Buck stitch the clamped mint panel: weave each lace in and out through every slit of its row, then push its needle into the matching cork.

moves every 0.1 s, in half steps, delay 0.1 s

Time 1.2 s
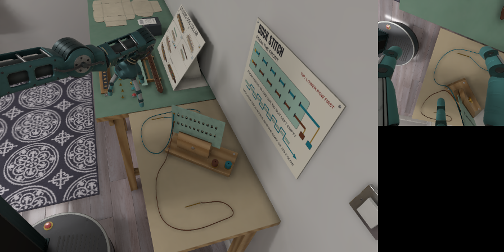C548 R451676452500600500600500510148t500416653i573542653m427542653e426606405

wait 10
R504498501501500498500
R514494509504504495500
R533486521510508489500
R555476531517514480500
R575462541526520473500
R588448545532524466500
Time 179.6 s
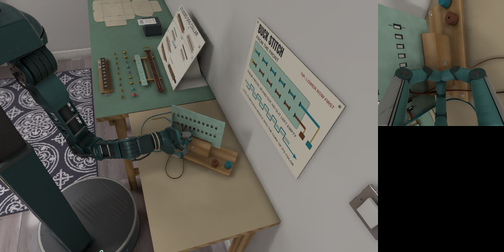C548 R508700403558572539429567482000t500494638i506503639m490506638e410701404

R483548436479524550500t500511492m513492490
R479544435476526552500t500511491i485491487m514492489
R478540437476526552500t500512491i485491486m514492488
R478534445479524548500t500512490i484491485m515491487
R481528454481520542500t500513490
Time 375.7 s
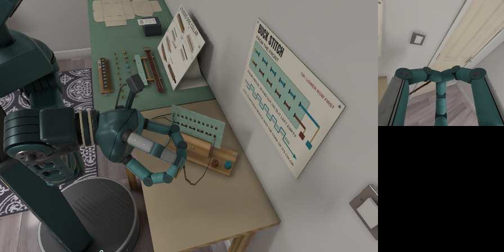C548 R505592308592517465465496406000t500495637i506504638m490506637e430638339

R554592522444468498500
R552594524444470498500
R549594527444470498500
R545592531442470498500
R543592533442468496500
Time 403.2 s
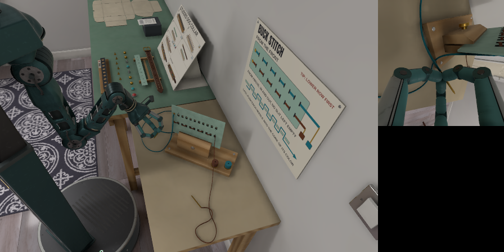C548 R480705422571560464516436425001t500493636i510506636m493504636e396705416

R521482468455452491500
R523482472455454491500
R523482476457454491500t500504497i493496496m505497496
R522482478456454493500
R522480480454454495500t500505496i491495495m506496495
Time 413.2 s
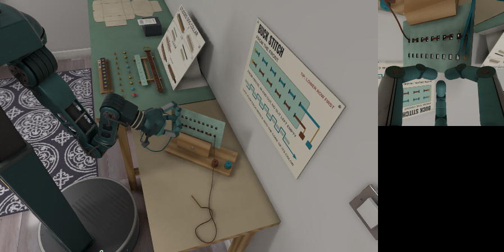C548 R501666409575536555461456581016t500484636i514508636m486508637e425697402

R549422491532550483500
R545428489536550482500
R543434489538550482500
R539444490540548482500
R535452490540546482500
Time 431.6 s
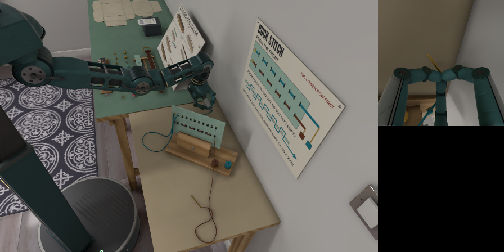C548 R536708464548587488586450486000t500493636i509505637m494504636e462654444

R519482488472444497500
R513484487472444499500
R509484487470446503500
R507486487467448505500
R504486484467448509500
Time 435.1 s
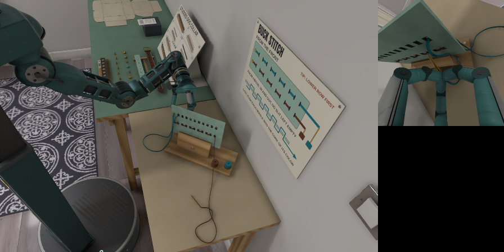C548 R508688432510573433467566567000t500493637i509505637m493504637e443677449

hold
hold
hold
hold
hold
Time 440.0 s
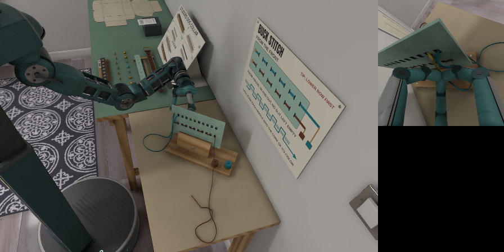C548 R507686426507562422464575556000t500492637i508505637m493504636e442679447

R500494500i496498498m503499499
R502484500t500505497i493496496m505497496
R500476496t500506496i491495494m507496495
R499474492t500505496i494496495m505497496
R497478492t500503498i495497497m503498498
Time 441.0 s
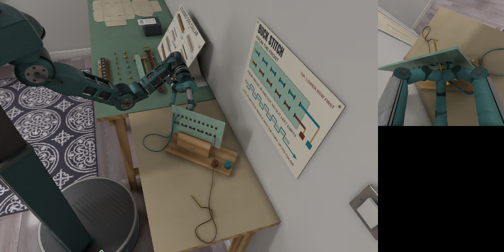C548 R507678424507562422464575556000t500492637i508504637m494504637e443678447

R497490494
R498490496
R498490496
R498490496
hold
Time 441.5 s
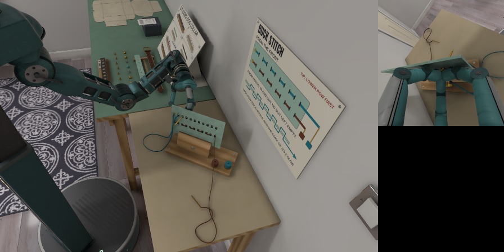C548 R506676423507562422464575556000t500492637i508504637m494504637e443678446

hold
hold
hold
hold
Rt500502498i496498497m503499498
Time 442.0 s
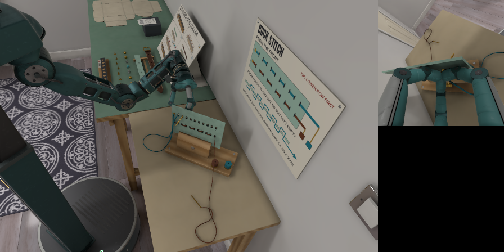C548 R506675422507562422464575556000t500492637i508504637m494504637e443678446

Rt500498499i500500498m498501499
Rt500493500i505503499m494504500
Rt500492500i506504500m493504500
Rt500494500i506503500
Ri505503501
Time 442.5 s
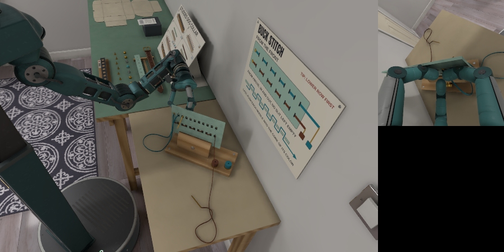C548 R506675423507562422464575556011t500485637i511506636m488507636e443678446

R498500498
Ri504502501
hold
hold
R500500502i503502502
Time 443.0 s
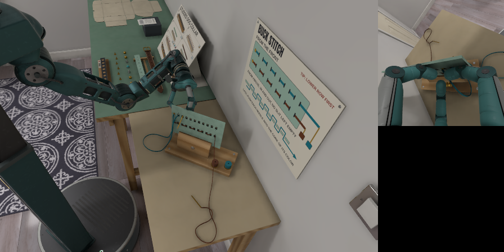C548 R506675423507562422464575556015t500484636i514508635m486508637e444678446

R503502510
R506502517i502501502
R508500521i499499500
R509494525
R511486527502500498500i498499499
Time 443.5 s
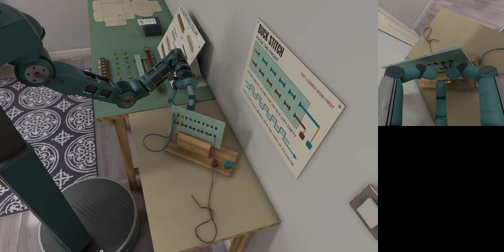C548 R508675426507562422464575556017t500484637i516509637m486508637e444676448

R522480516509504495500
R545476497519508492500
R565472473530514487500
R581466456540518482500
R588462449547520477500
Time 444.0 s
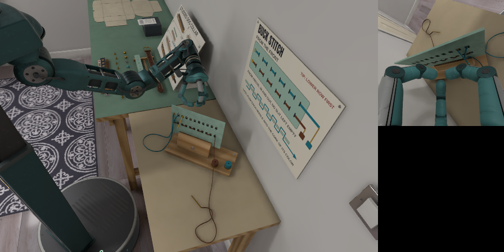C548 R519670426507573432475567570016t500484637i514508637m486508637e454665449

R584464445549522473500
R574468446551524471500
R564474450553524473500
R557478454553526473500
R551480459551526473500
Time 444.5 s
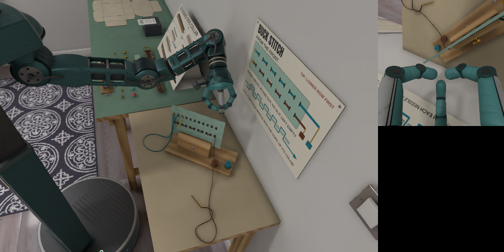C548 R539662413516594469505530595016t500484637i514508637m486508637e470640435

R544484466551526473500
R539486472553528475500
R535486476553530477500
R532486479553530477500
R530488485552530479500
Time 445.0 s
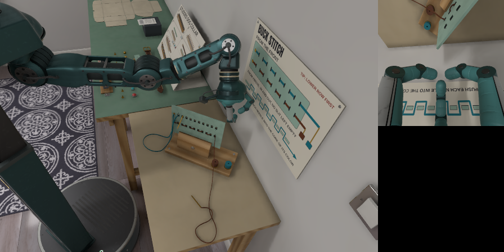C548 R551658406534594508533480592016t500484637i514508637m486508637e475626418

R528488487552530481500
R523488488552532485500
R519490490552532487500
R517488490553532490500
R515490490555532492500
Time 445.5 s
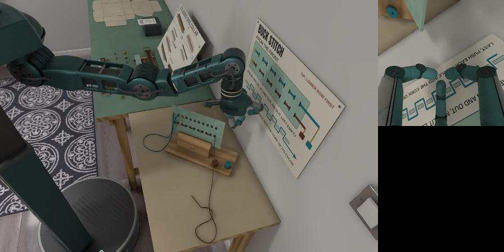C548 R558655404554576536550436559016t500484637i514508637m486508637e475624403

R513490489555532496500
R509490489555532498500
R505490488556530500500
R501494488556530504500
R497496488555528508500
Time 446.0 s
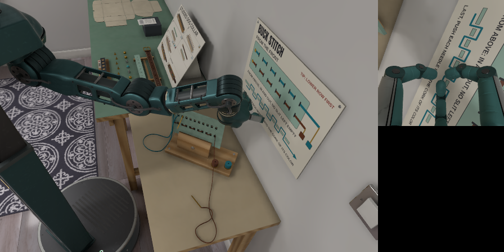C548 R561652401569552550558419505016t500484637i514508637m486508637e472628392

R493498487557526510500
R490500485557524512500
R483506486557522514500
R479510488557520516500
R475512487558518520500
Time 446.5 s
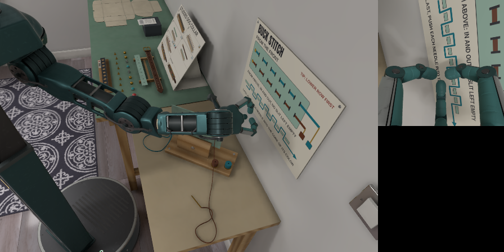C548 R559651397577534554561438452016t500484637i514508637m486508637e467638383

R469516489558514522500
R465520492556512524500
R458526494555508528500
R452528495555504530500
R446532498555500530500
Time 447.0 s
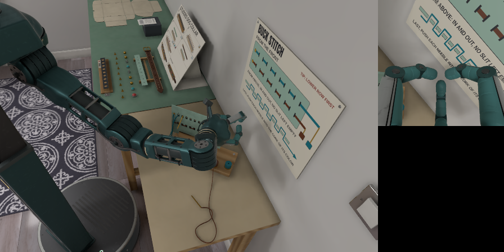C548 R550656395577523559563487423016t500484637i514508637m486508637e460653378

R441536504555498532500
R435540509555494534500
R426544512553490534500
R420548518551486536500
R413550523549482535500
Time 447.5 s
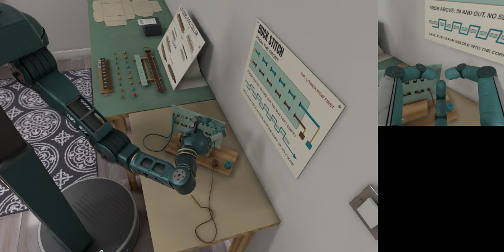C548 R532667397569513571561543433016t500484637i514508637m486508637e448671378

R409552527545478535500
R406554530541476534500
R412550533535478532500
R424542530528480525500
R443530524518482518500
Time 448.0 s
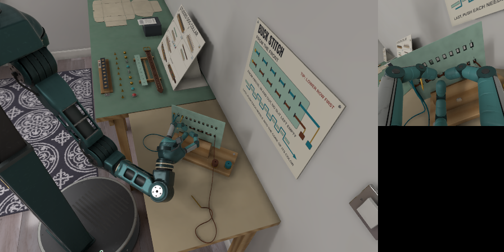C548 R508680405551503586550580467016t500484637i514508637m486508637e433687385

R462522516513488513500
R477514510507492509500
hold
hold
hold
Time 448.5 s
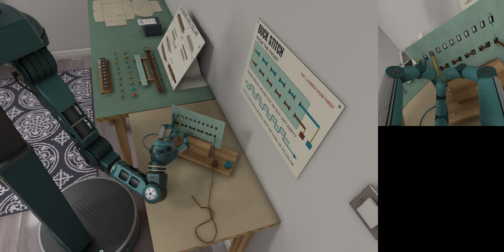C548 R500684408544500590545587478016t500484637i514508637m486508637e428692389

R504498502500504504500
R508496503499508510500
R508492503500512516500
R508490503500514522500
R508488505499518528500
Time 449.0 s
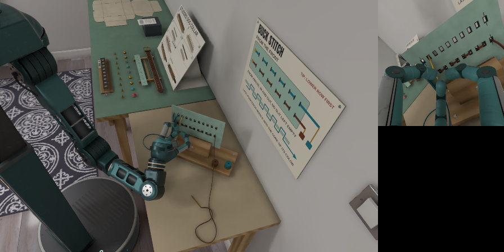C548 R502683409549504587535590475016t500484637i514508637m486508637e425694391

R506486505499520530500
R502486504499520532500
R498486504499520532500
R496486504499522532500
R494486503499522530500
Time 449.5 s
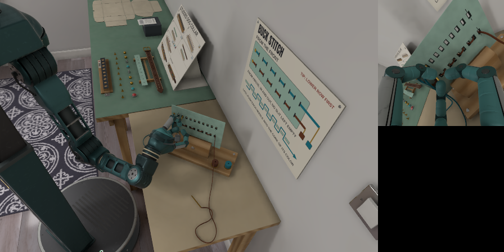C548 R503680409560522577503595470016t500484637i514508637m486508637e417699396

R491488505499522530500
R491492505497522530500
R491492505497524530500
R491494505497524530500
R489496507497526530500
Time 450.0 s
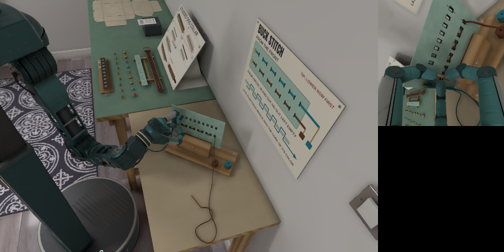C548 R501678410566542562470591471016t500484637i514508637m486508637e410701401

R491496507499526528500
R491498509499526526500
R491498509499528524500
R493498509500526520500
R495498506502520516500
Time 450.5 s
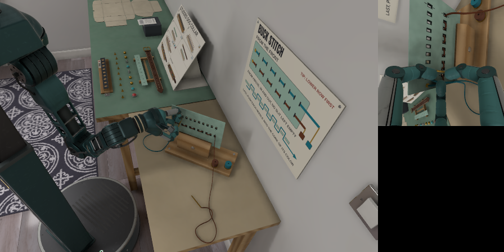C548 R498677412567559545443580481016t500484637i514508637m486508637e408703404

R504498500501514510500
R512500497502510504500
R518508502500504502500
R517516508
R509516513
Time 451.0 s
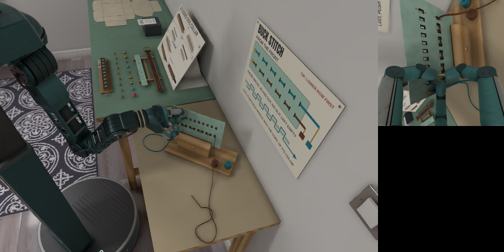C548 R501678412567563540436576487016t500484637i514508637m486508637e409702406

R500514516
R502512514
R509514511
hold
R504504500
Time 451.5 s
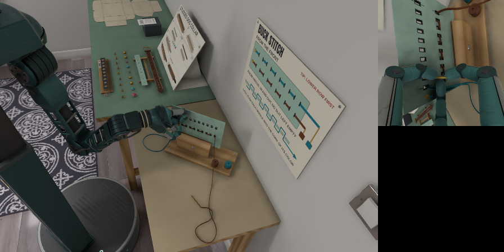C548 R503682415566563540436575487016t500484637i514508637m486508637e407703408

hold
hold
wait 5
Rt500503500i497499500m502499500
Rt500505500i496497500m504497500
Rt500505500i496497500
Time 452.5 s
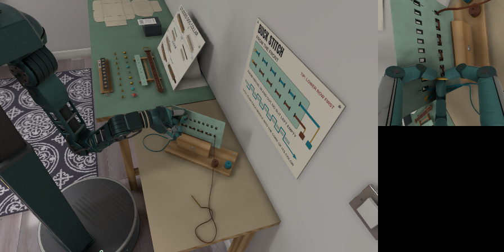C548 R503682415567563539436576487015t500484637i514508637m487508637e407703408

Rt500505500i495497500m505497500
Rt500504500i495497500m505497500
Rt500505500i495497500m505497500
Rt500505500i495497500m505497500
R497504494t500505499i495497499m506497499
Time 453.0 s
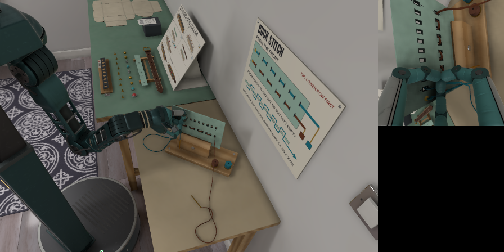C548 R503682415567563539436576487000t500492637i508504637m493504638e407703408

R491508487t500507499i493496498m507496498
R490510485t500503498i496498497m504498497
R491508487t500508494i489494491m511494491
R497506492t500513489i483490484m517490484
Rt500516486i479488479m521488479
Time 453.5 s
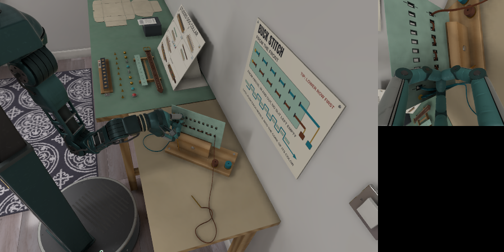C548 R501684413567563539436576487000t500493639i507504640m493504640e405703408

Rt500516487i480488480
Rt500507495i491495492m509495492
Rt500506495i492495493m508495493
Rt500504497i494497495m505497495
Rt500503497i496498496m504498496
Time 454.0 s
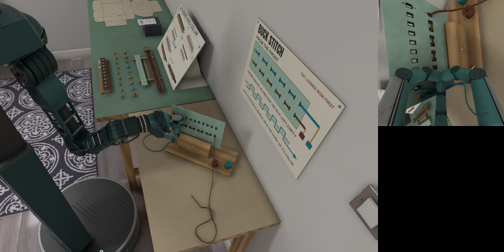C548 R501684412567563539436576487000t500494638i506504638m494504639e405703408

Rt500502497
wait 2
Rt500503498
hold
Ri496498497
Rt500502498i497498497m503498496
Rt500498499i501501498m499501498
Rt500492500i507504499m493504499
Rt500489500i509505499m491505499
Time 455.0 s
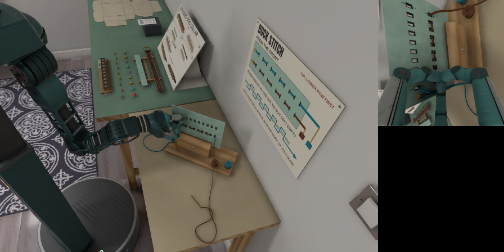C548 R501684412567563539436576487000t500492636i507504637m493504637e405703408

Rt500492500i507504500m493504500
Rt500497500
Rm499500500
Rt500501500
R500500504i499500500
R505502511
